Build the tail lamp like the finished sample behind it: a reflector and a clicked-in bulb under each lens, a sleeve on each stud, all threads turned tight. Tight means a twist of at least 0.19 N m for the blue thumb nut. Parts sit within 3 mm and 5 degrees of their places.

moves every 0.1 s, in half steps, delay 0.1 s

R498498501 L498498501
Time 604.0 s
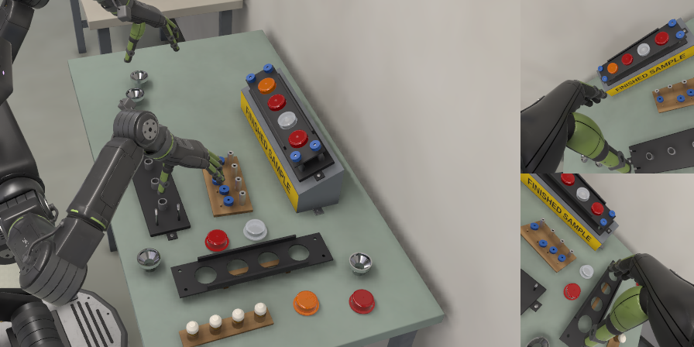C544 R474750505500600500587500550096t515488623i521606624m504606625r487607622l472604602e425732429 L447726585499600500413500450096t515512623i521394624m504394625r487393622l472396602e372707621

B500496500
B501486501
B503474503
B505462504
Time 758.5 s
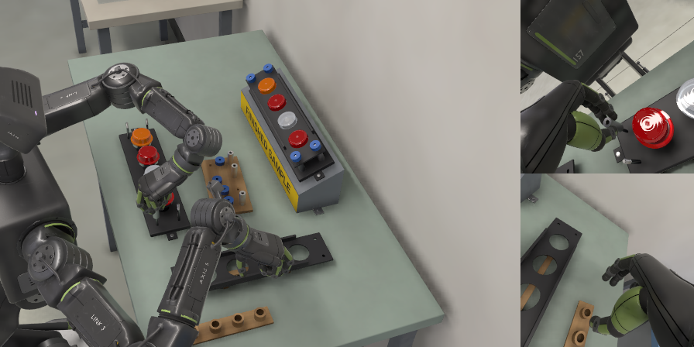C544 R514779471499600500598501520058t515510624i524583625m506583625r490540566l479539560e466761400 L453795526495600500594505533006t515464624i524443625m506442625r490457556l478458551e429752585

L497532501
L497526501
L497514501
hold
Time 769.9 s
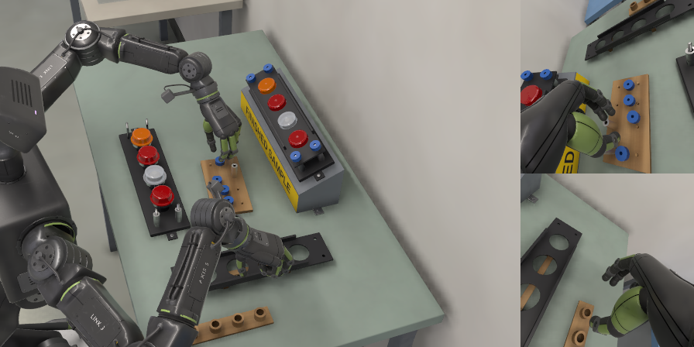C544 R514779471499600500598501520058t515510624i524583625m506583625r490540566l479539560e465761400 L488790572500600500429500570025t515473624i523434625m506434625r490460566l478461559e402743616

L523500545501466498500
L520502542503470499500
L513500530502478501500e500488494
L507498517500486500500e500488494
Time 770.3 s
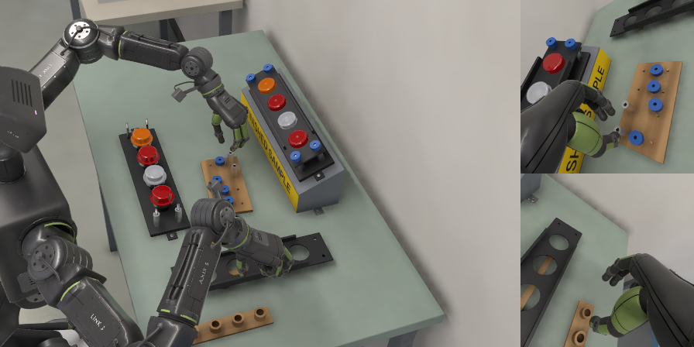C544 R514779471499600500598501520058t515510624i524583625m506583625r490540566l479539560e465761400 L494790582500600500414500551025t515473624i523434625m506434625r490460566l478461559e401741616

hold
hold
L497498501
hold
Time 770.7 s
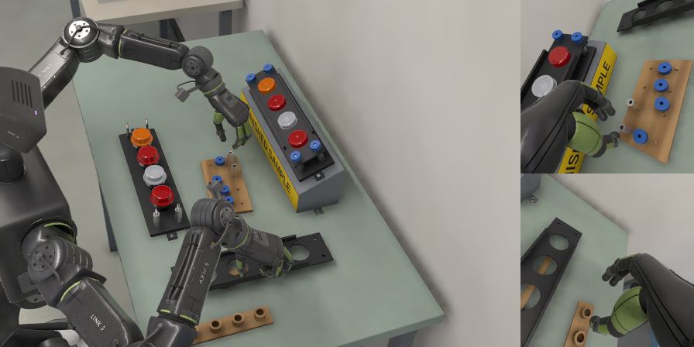C544 R514779471499600500598501520058t515510624i524583625m506583625r490540566l479539560e465761400 L494790583500600500412500547025t515473624i523434625m506434625r490460566l478461559e401740615

L497500501
L498512499
L498524499
L498536499
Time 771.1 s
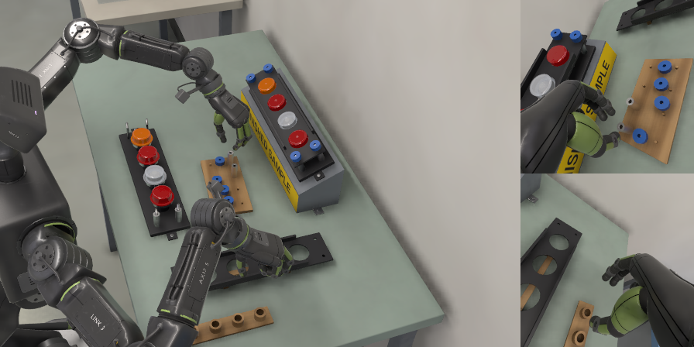C544 R514779471499600500598501520058t515510624i524583625m506583625r490540566l479539560e465761400 L495793583500600500412500547025t515473624i523434625m506434625r490460566l478461559e401741615

L497540501
L497532501
L496522499t500496500i500505500m500505500
L498512499
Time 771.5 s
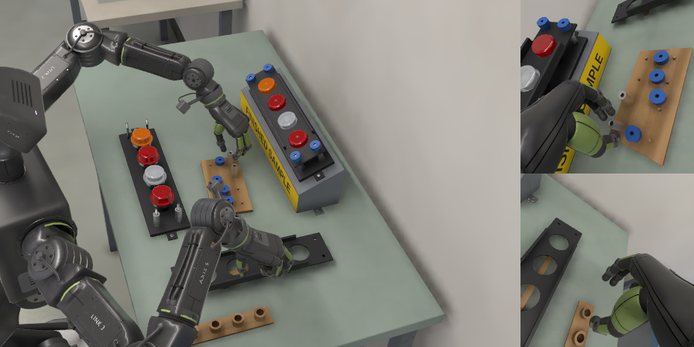C544 R514779471499600500598501520058t515510624i524583625m506583625r490540566l479539560e465761400 L495800583500600500412500547023t515472624i523435625m506435625r490460566l478461559e402744616

L497506501t500496500i500505500m500505500
Lt500496500i500505500m500505500
Li500505500m500505500
Lt500496500i500505500m500505500
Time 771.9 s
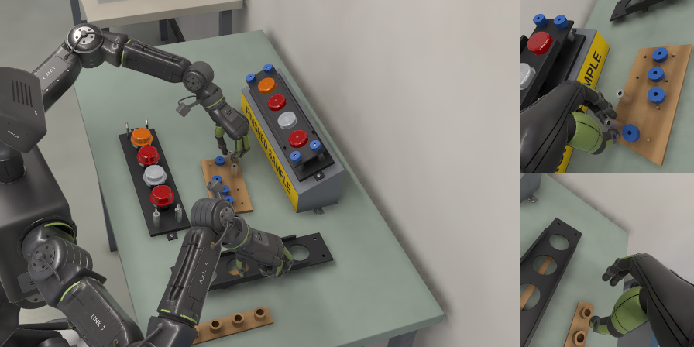C544 R514779471499600500598501520058t515510624i524583625m506583625r490540566l479539560e465761400 L495802583500600500412500547012t515468624i523441626m506441625r490460566l478461559e402745616

Lt500501500i500501500m500505500
Lt500499499i500502499m500501499
Lt501493498i499504498m500502498r500500499
Lt501487496i499506498m500503498r500500497l501499498
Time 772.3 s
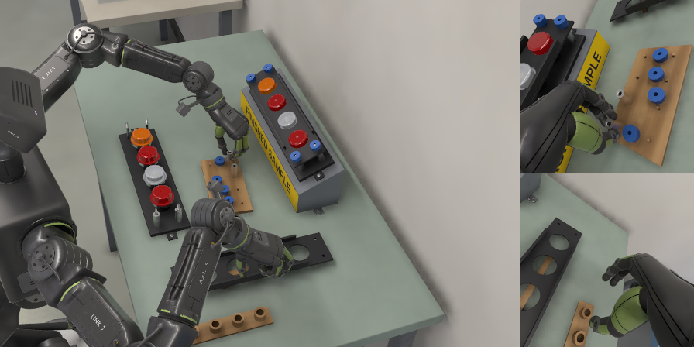C544 R514779471499600500598501520058t515510624i524583625m506583625r490540566l479539560e465761400 L495801583500600500412500547010t515468624i524443625m506444625r490460566l478461559e402745616

Lt501489497l501499497
L498494499r500500497
L496478501t501492498r500500497l501500498
L491460503500498500500r500500497l500500498e490476497
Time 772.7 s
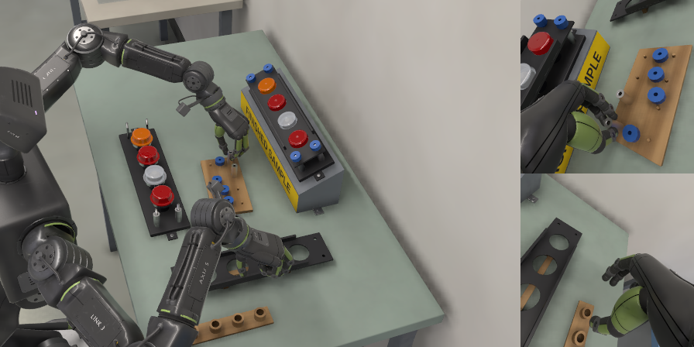C544 R514779471499600500598501520058t515510624i524583625m506583625r490540566l479539560e465761400 L495801583500600500412500547007t515466624i524443625m506444625r490460562l479460556e402745616

L468452513501490498500t502492498r500500497l500500498e466464508
L442452523501480498500e438454518
L422464533498472499500r500499497l500499498e417452521
L410476536498468499500t502490497i499506498m500504498l500499498e410456519
